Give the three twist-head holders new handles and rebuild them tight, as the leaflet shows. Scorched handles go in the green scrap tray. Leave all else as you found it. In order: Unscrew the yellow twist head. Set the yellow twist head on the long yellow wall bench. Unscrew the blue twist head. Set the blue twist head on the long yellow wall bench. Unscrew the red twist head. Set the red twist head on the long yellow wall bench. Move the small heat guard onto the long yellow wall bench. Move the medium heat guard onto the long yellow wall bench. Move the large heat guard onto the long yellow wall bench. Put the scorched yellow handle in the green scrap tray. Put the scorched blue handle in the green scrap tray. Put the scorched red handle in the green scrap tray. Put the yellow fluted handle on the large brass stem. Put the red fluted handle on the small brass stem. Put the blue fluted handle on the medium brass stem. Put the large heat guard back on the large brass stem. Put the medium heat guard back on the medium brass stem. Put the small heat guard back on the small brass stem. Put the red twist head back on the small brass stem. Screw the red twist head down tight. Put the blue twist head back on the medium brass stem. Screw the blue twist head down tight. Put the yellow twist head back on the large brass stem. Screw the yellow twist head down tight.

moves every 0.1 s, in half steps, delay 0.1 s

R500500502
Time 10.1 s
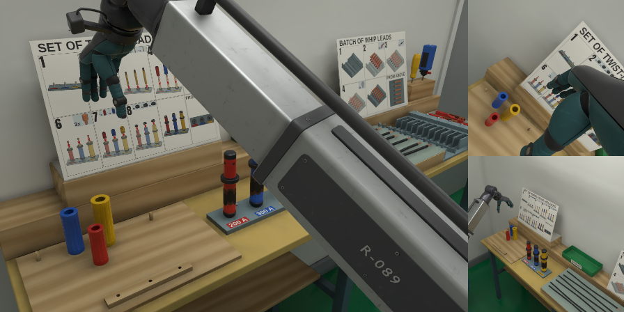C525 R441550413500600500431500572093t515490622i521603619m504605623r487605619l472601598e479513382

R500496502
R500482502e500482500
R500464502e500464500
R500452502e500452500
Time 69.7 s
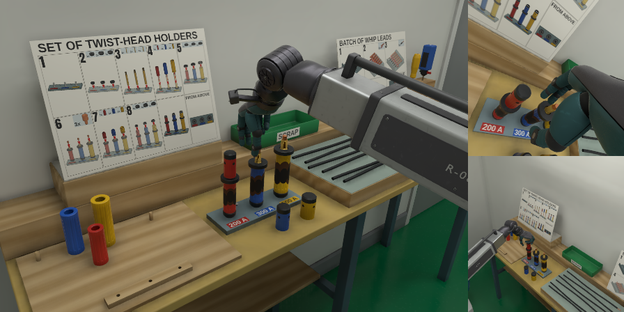C525 R507587453500600499479501598048t515516622i523579623m506579623r492531578l482532570e534543410

R455492514502566500500
R467494510500550498500
R483498506500528498500
R493500505
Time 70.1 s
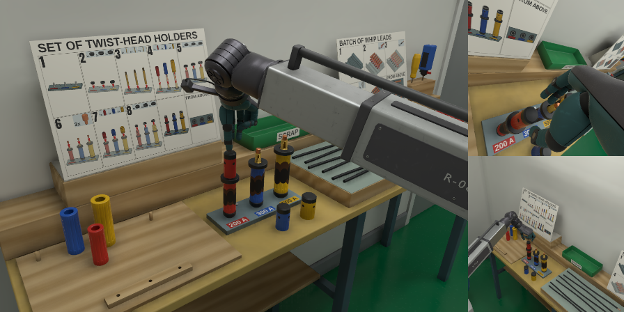C525 R497585455500600500530500595048t515516622i523579623m506579623r492531578l482532570e511540413

hold
hold
R502524504t500501500i500499500m500498500
R502546504500500502500t500504500i500496500m500495500
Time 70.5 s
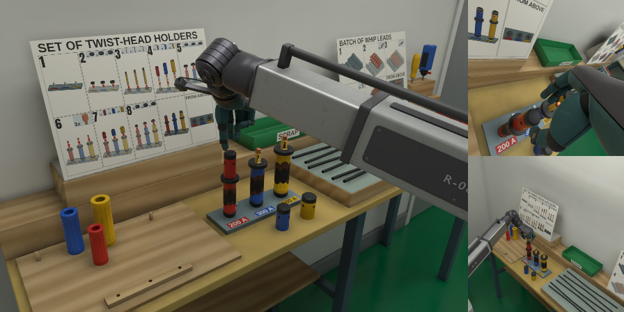C525 R497585455500600500531500595048t515516622i523579623m506579623r492531578l482532570e511540413

R502556504
R500550502i500496500m500495500
R500530502i500494500m500495500
R500510502t500503500i500493500m500495500
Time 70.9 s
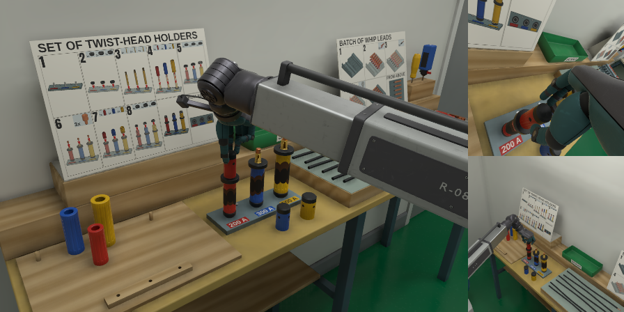C525 R497596456500600500531500595039t515520622i523575623m506573623r492531578l482532570e512550413

Rt500503500i500493500m500495500
Rt500504500i500493500m500495500
Rt500504500i500493499m500495500
Rt500504500i500493499m500495500
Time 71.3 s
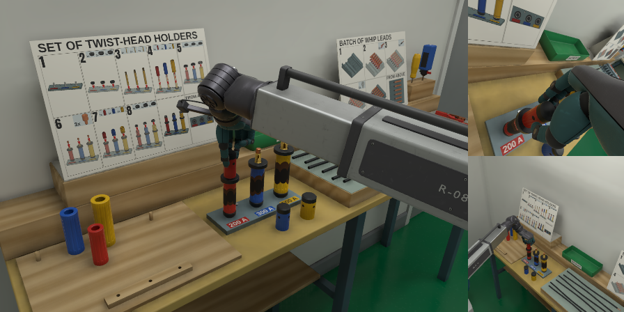C525 R497596456500600500531500595029t515523622i523567623m506567623r492531578l482532570e512550413

Rt500504500i500499500m500495500
Rt500506499i500497500m500497499
Rt502520494i498490498m500491496r500499496l501500498
Rt503527490i498486496m499488494l501499496
Rm499488494r500499496
Rt503527490i498485496m499486494r500499496l501499496
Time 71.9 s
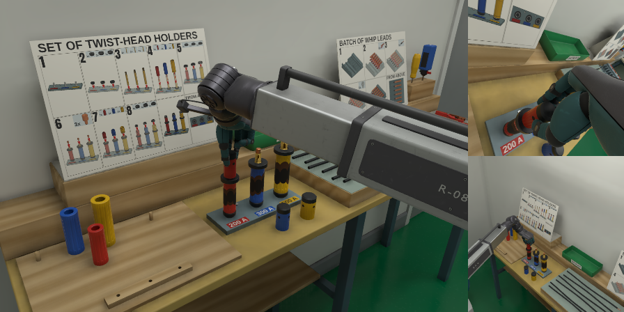C525 R497596456500600500531500595022t515526622i524563623m506563623r492530575l483532567e512550413

Rr500499496l502500496
Rt502526490r500499496l501500496
Rt502527490r500499496l501500496
Rt502528489r500499496l500499496
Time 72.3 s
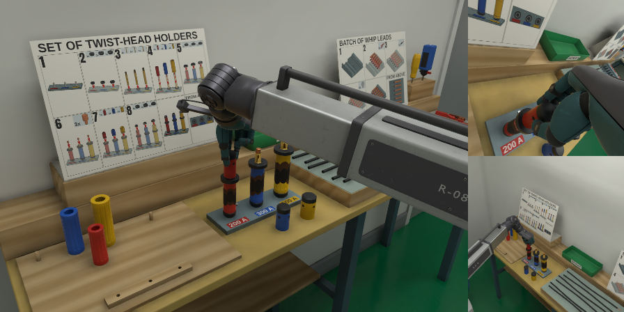C525 R497596456499600500531500595021t515526622i524562623m505563622r492529571l484531562e512550413

R502500500500494500500t503529488m500486494r500499496l500500497
R500500500500472500500i498485495r500499496l500500497
R500500500498446500500t503531487i497484495m500485494r500500496
R500500500498424500500t502534485i497481494m500483492
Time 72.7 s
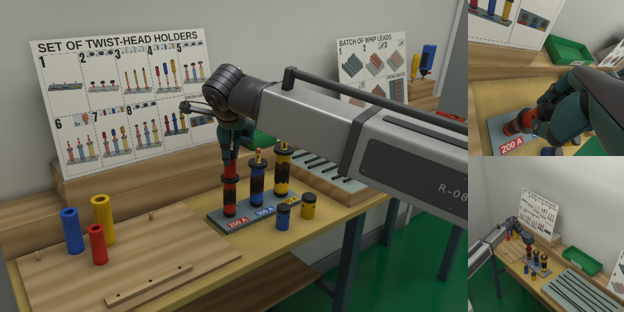C525 R497596455500600500512501599020t518527622i524562623m505563623r492528566l483531557e517550413

R500500500500410500500t500535483i496480493m500482491r500501497
R498500500500406502500i496478493m500483492
R496498500500410502500t494533484
R498498500502442502500t492532485i497476492
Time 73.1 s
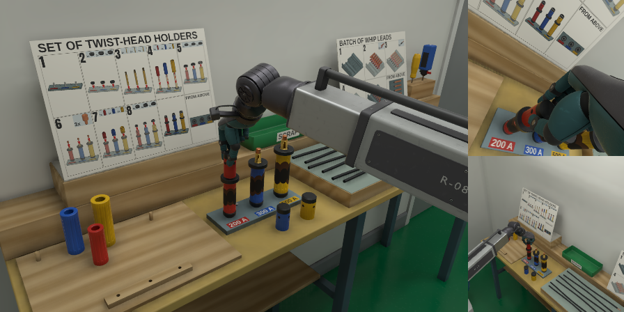C525 R497596455500600499457501590018t524529621i523564623m503560622r492529564l483531556e528550415

R498498500502476502500
Rt492527488i498482494m502488494
Rt495524490i497485496m502487494
R502500502t498519493i498490497m501490495
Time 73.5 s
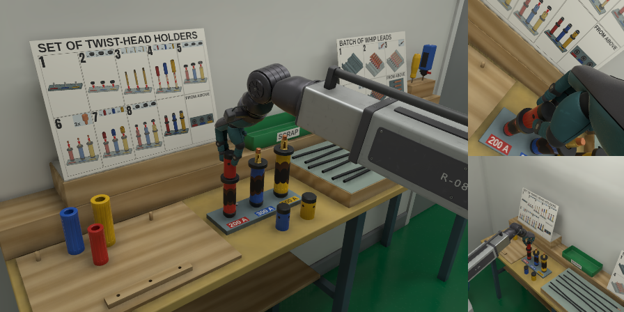C525 R496596455500600500441500581020t513527621i524561623m505563623r492529564l483531556e533550417

R504500500t502507498i500497499m500496498r500500499
R508500497t503501500i500501500m499499500r500500501
R511500493498502498500t503500500i500501500m499499500r499500500
R510500487t502499500i499501500m499499499r500500499
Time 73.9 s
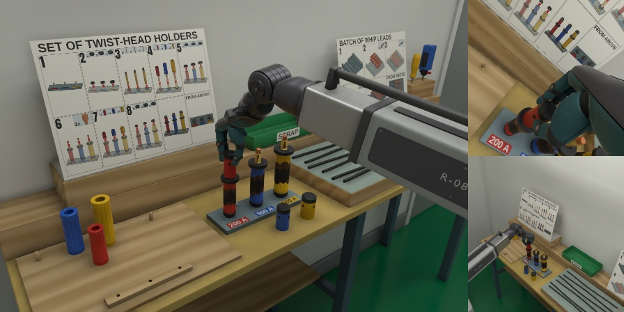C525 R497596454500600500441500581024t515527621i525565623m504567624r492529565l483531557e534550417

R499500478m500498499r500500499
R487502473500500500500t500496500i499499499m500497498
R477502481t500494500i499503499m501498498r500500503l500500503
R475502495t499494500i499508499m502498497r500499505l500500505
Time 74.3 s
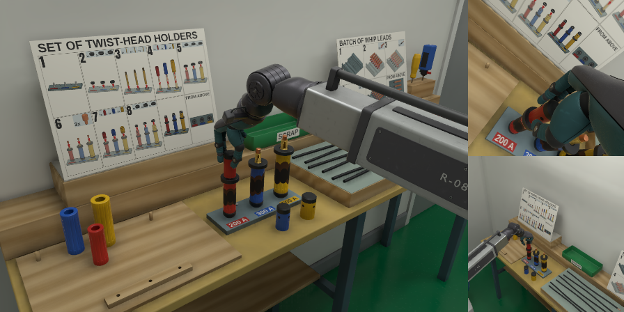C525 R495596451500600500441499581032t516524621i524566623m502576625r493529565l483531557e533550414

R480502521t499497501m502498497r499501509l499501510
R491502543m503501499l500501506
R507500543i500502500
R520500530t500501500m501501501r500501503l500501502
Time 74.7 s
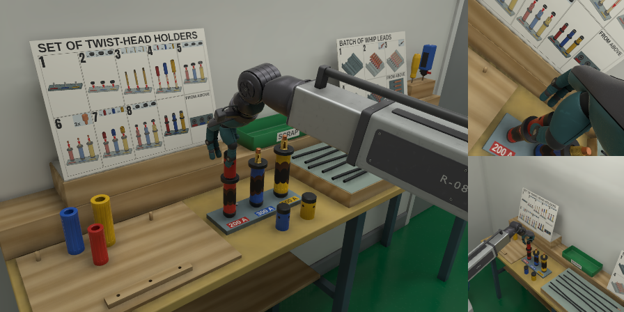C525 R492596456500600500441500581040t518518622i523574623m506573622r492530574l483531565e529550419

R527500523r500501503l500501502
R533500522t494505499l500501502
R539500507t492509499r500501502l500500504
R543500489t493511498l500500504
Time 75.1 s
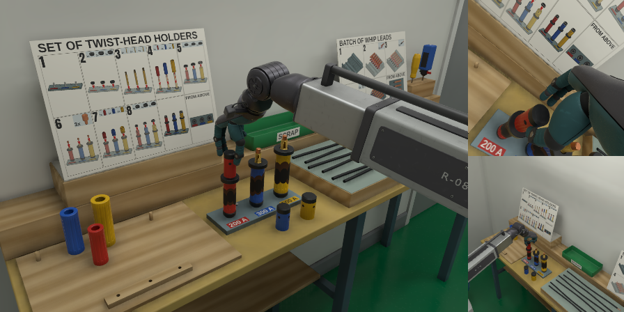C525 R499596459500600500441500581041t515519622i523575623m506574623r492531577l482532568e535550421

R529500474t498504499
R508500469t501499500
R486500471t502498501
R473500475i501496500
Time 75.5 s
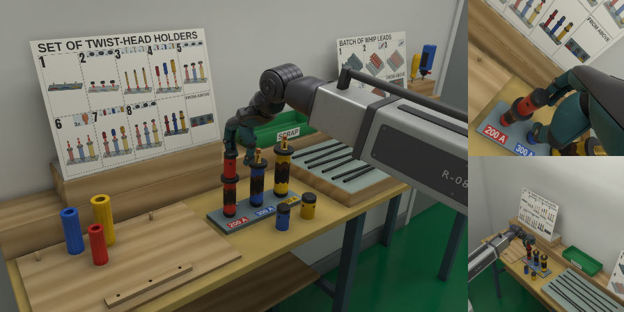C525 R502596455500600500442500581039t513522621i523580623m506574623r492531578l482532570e539550417

R468502474t501499500i501492500
R469502476i501490500m501499500
R468500486i500492500m501494499
R468500502i500498500m501491498
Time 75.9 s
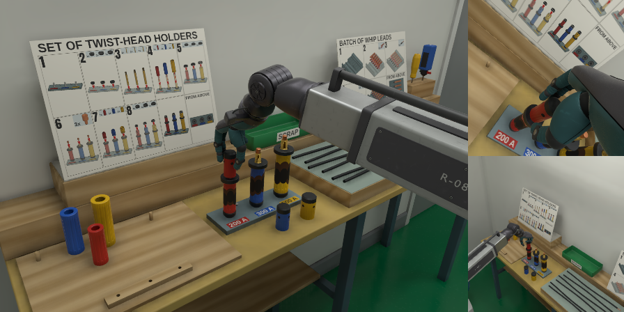C525 R495596450500600500441500581039t515521622i524572623m506579624r492531578l482532570e532550413

R477500527i500502500m501492498
R488502546m500499500
R505502544
R522500530
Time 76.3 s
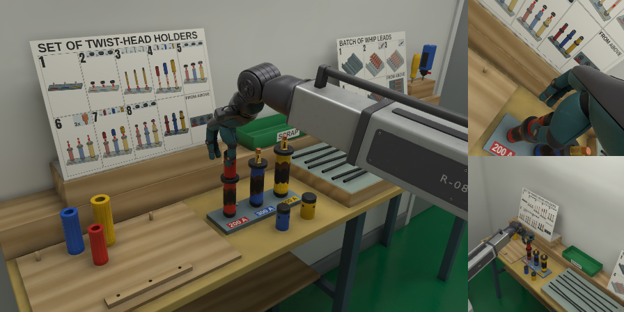C525 R492596456500600499441500581039t517519622i524574623m506573623r492531578l482532570e529550419

R529498523m500501500
R533500522t493504500
R539500507t492508499
R543500489t494510499
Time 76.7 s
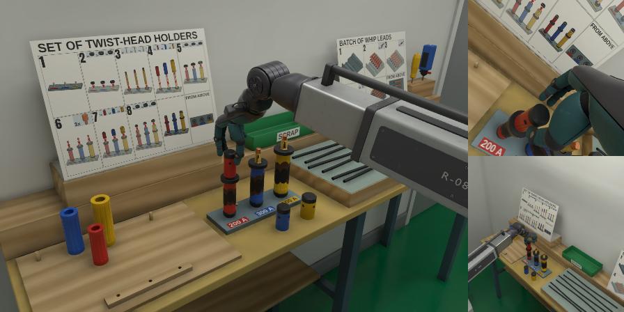C525 R498596459500600500441500581042t516516623i524574623m506574623r492531578l482532570e533550421

R529500474t499504499
R506500469t501500500
R486500471t502498500
R473500475
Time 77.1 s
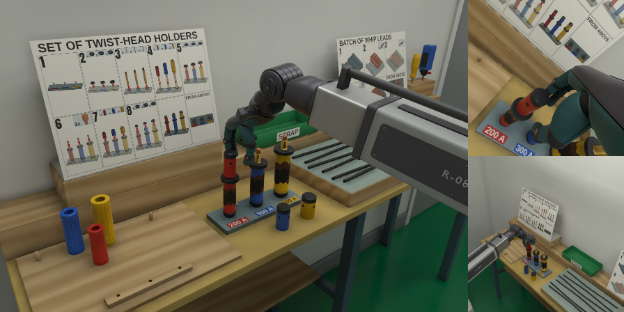C525 R502596455500600500442500581039t514523622i524580623m506574623r492531578l482532570e539550417

R468500474i500492499
R468502474i500490499
R468502486i499492499
R468500502i500498500m501491499
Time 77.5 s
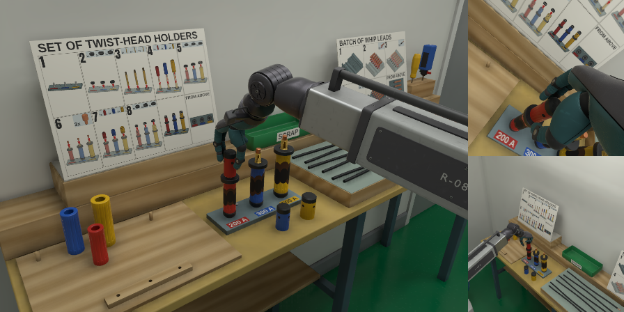C525 R495596450500600500441500581039t515521622i524572622m506579624r492531578l482532570e532550413

R477500527i500502501m500492499
R490500546m500498500
R505500544m500501500
R520500530
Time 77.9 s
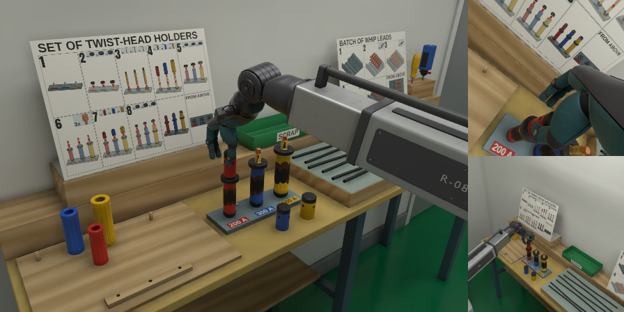C525 R492596456500600500441500581038t516520622i524574623m506572623r492531578l482532570e529550417

R529500523
R533500522t494505500
R539500507t492508499
R543500491t494510499
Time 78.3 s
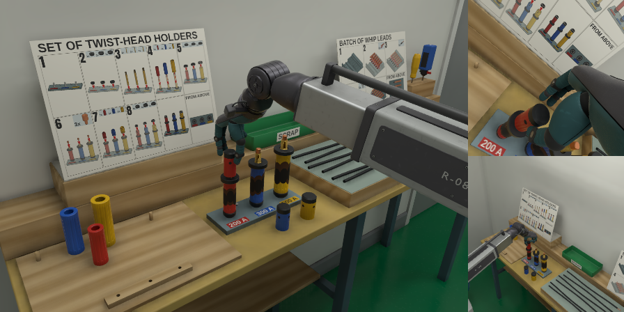C525 R499596459500600500441500581040t515519622i524574623m507574623r492531578l482532570e535550421

R531500486t498504500
Rt501500500
Rt502498500
hold
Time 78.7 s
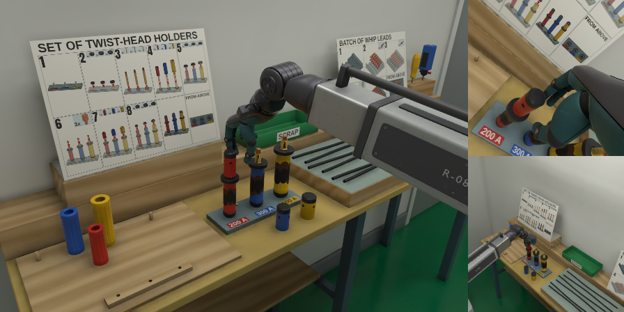C525 R503595457500600500441500581036t514522622i524574623m507574623r492531578l482532570e539550419

R500502500
R499500488
R495500476
R485500476
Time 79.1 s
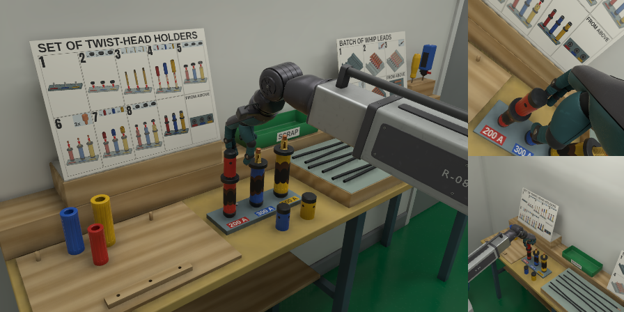C525 R503595455500600500441500581039t514521622i523578623m507574623r492531578l482532570e539550417

R473500475
R468500474i500492499
R468500474i500491499m500499500
R470502486i500492499
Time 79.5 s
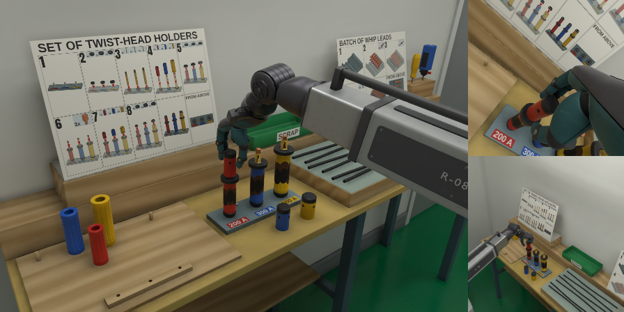C525 R498595451500600500442500581042t515521622i524576623m506581624r492531578l482532570e535550414

R470502502i500499500m500491498
R477500529i500502500m500492498
R488500548m500498499
R505500544m500501500
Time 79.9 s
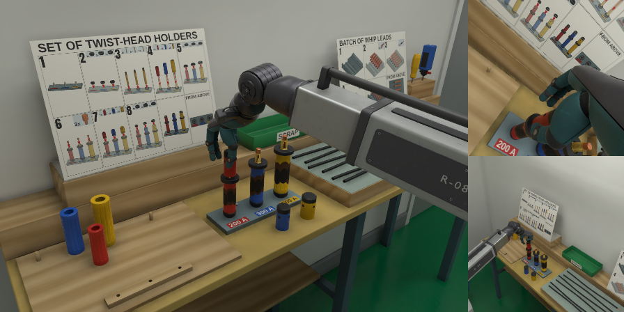C525 R492596455500600500441500581036t515521622i524573622m506572622r492531578l482532570e529550418

R522500528m500502501
R529500523m500502501
R533500522t494504500
R539500507t492508499
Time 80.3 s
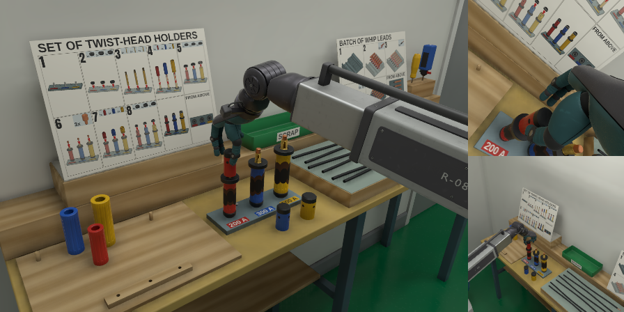C525 R496595458500600500441500581045t520514623i524574622m506574623r492531578l482532570e531550421

R543500489t494510499
R529500474t498504499
R508500471t501500500
R487500473t502498500
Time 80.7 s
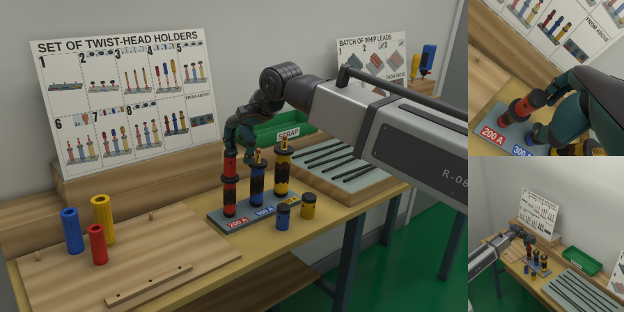C525 R503595456499600500441500581037t513523622i524575623m506574623r492531578l482532570e539550418

R473500475i500497500
R467500474i501492500
R468500474i501491500
R468500486i500492500m501494499
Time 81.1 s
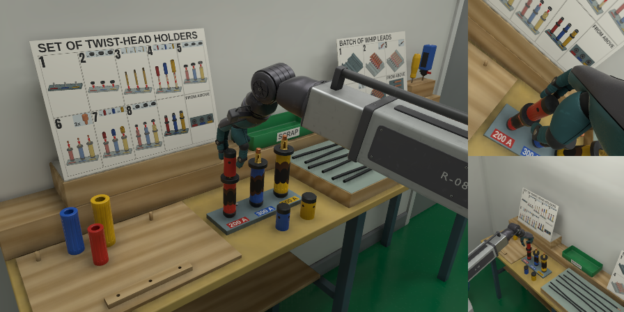C525 R497595451500600500442500581041t515521622i524574623m506581624r492531578l482532570e534550413

R468502502i500498500m501491498
R477500527i500502500m500492498
R490500546m500499500
R505500544
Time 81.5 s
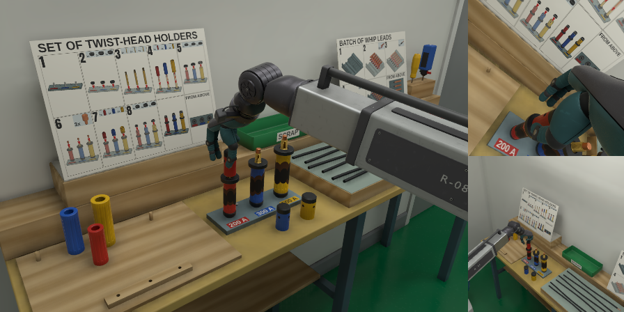C525 R492595453500600500441500581036t515521622i524573623m506572622r492531578l482532570e530550415

R520500530m500502501
R529500523
R533500522t494504499
R539502507t493508499
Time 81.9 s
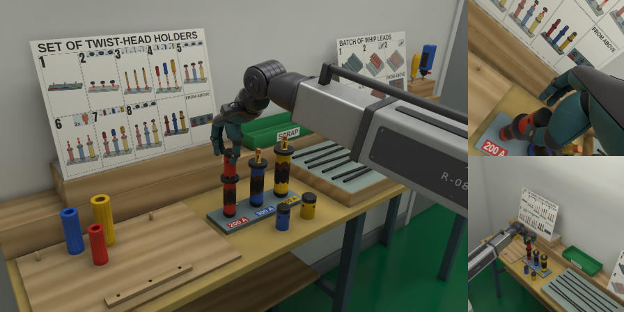C525 R496595458500600500441500581045t520514623i524574623m506574623r492531578l482532570e532549421

R543502489t494510499
R529500474t498504500
R506498469t501500500
R486500471t502498500
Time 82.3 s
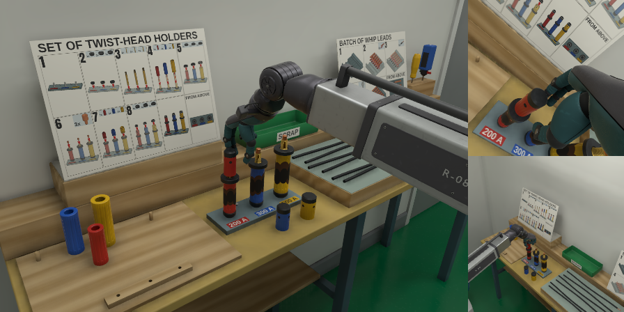C525 R503595456499600500441500581036t513523622i524575623m506574623r492531578l482532570e539550418

R475500475i500496500
R468500474i500491500
R469500476i500490500
R468500486i499491500m501494499
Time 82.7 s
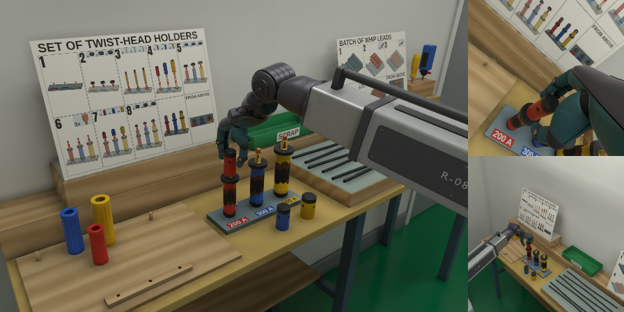C525 R498595451500600500442500581042t515521622i524576623m506581624r492531578l482532570e535550414

R468502500i500498500m501491498
R475502527i500502500m500492498
R488500546m500498499
R505500544i500502500m500501500
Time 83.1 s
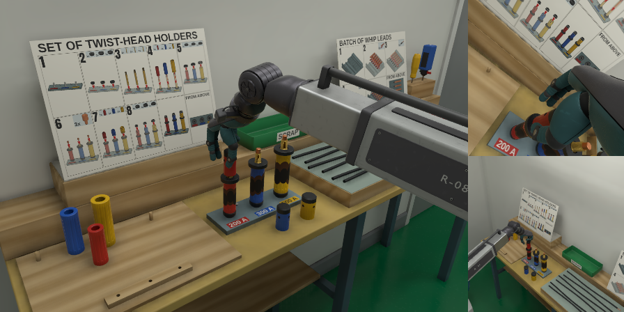C525 R492595454500600500441500581036t515521622i524573623m506572622r492531578l482532570e529549417

R522500528
R529500523
R533500522t494504500
R539500507t493507499
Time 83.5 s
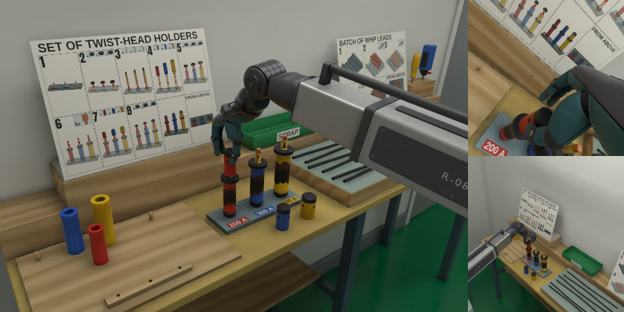C525 R496595458500600500441500581044t520515623i524574623m506573622r492531578l482532570e532549420

R543500491t494509499
R531500488t498503500
Rt501500500
hold
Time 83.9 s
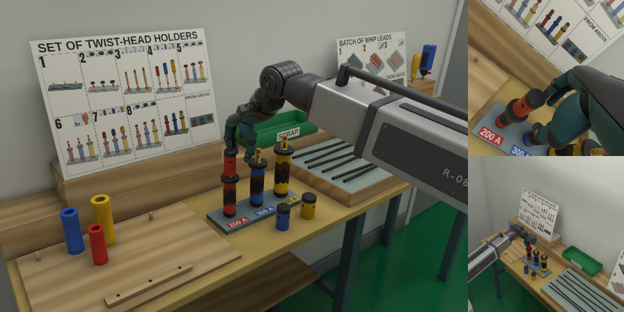C525 R503595457500600500441500581036t513522622i524574623m506574622r492531578l482532570e539549419

Rt502499500
R500500498t501499500
R499500488
R495500476
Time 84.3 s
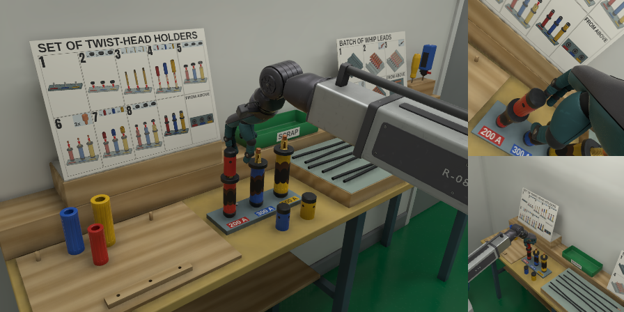C525 R503595457500600500441500581037t515521622i524574623m506574622r492531578l482532570e539549419

R485500474500500498500
R473500475
R468500474i501492500
R469500476i500490499
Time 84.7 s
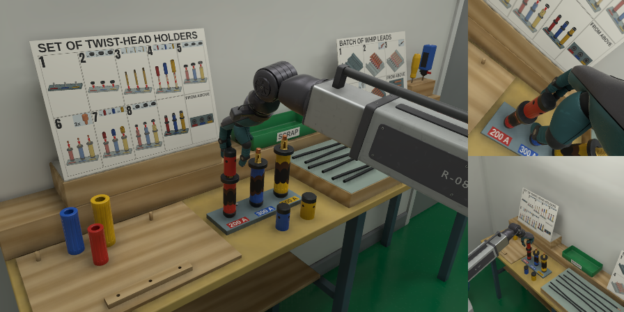C525 R499595452501600500442500581043t515521622i524580623m506578623r492531578l482532570e536549415

R468502486i500492499
R468502502i500498500m500491499
R477500527i500502500m500492499
R490500546m500499500
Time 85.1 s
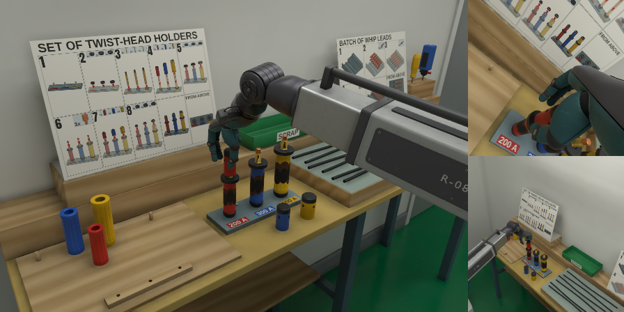C525 R492595452501600500441501581036t515521622i524572623m506572623r492531578l482532570e529549415

R507500543i500502500
R520500530
R527500523
R533500522t494504499m500501500
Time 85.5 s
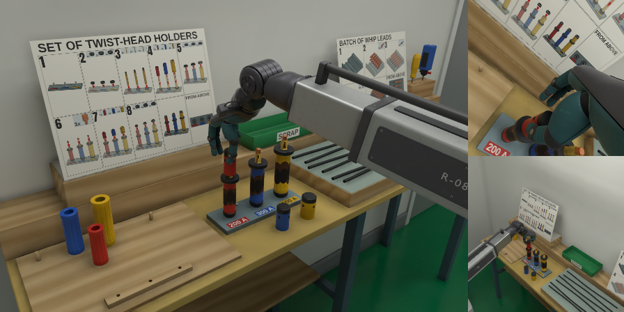C525 R494595457501600499441501581042t521517622i524574623m506573623r492531578l482532570e530549420

R541500507t492508499
R543500489t493510499
R529500474t498504499
R508500469t501500500
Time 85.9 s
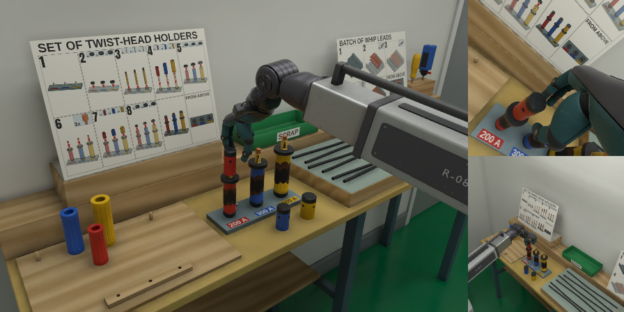C525 R503595457500600500441500581036t513523622i524574623m506574623r492531578l482532570e538549418

R487500473t502498500
R473500475i500496500
R467500474i500491500
R468500474i500490500
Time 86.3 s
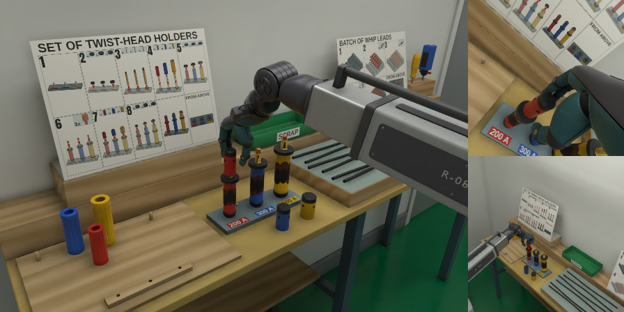C525 R499595452501600500442500581043t514521622i524578623m506580624r492531578l482532570e535549414

R468500484i500491499m501493499
R468500502i500498500m501490499
R475500529i500502500m500491498
R488500546m500498500
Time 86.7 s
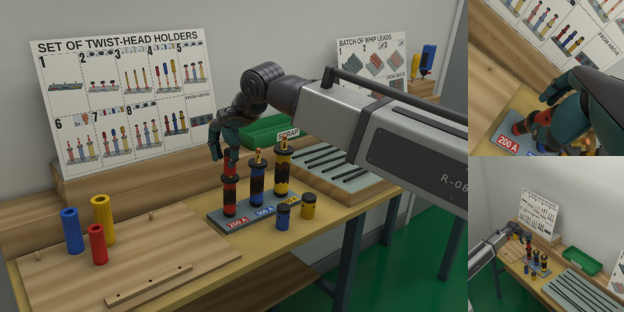C525 R493595450501600500441501581036t514521622i524571623m507573623r492531578l482532570e530549413

R505500542i500502500m500502500
R522500530
R529500523
R533500522
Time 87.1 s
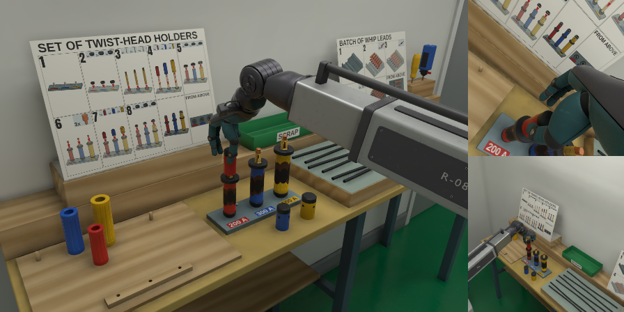C525 R495594458501600500441501581044t520515622i524574623m507574623r492531578l482532570e531549421

R539502507t493507499
R543502489t494509499
R529500474t499504500
R506498469t501500500
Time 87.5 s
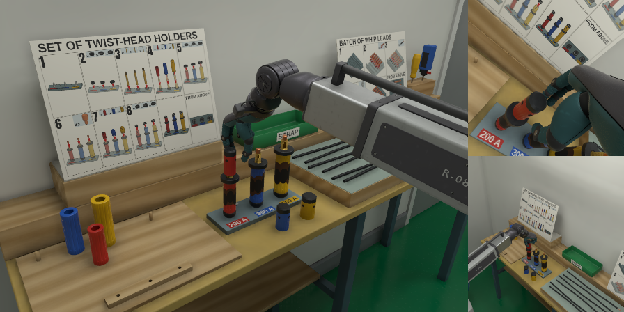C525 R503595456500600500441500581036t513523622i524574623m507574623r492531578l482532570e538549418

R486500471
R473500475t501498500
R468500474i501492500
R468500474i500489500
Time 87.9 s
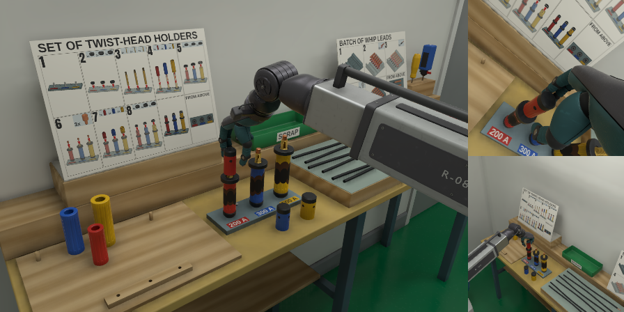C525 R499595452501600500442500581043t514521622i524580623m506578623r492531578l482532570e536549415

R468500486i500493500m500495500
R468500504i500499500m500494499
R475500529i500502500
R488500548m500499500
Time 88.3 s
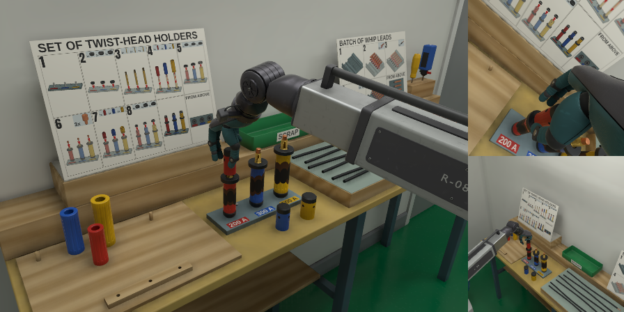C525 R492594452501600500441501581037t514521622i524573623m506573622r492531578l482532570e529549415

R505500544m500501500
R521500526
R526500501m500501500
R523500487t498502500
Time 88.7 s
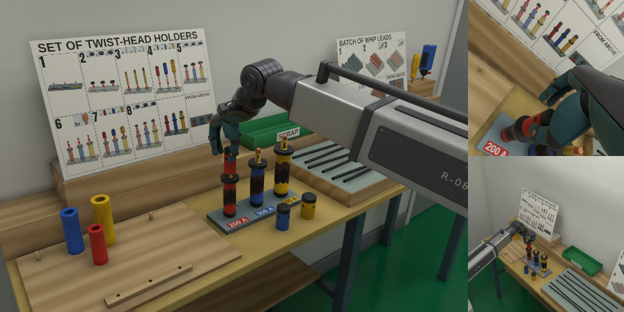C525 R494594457501600500441501581040t516519622i524574623m506574623r492531578l482532570e530549420

R512500486
Rt500501500
hold
hold
Rt500503500i500497500m500497500
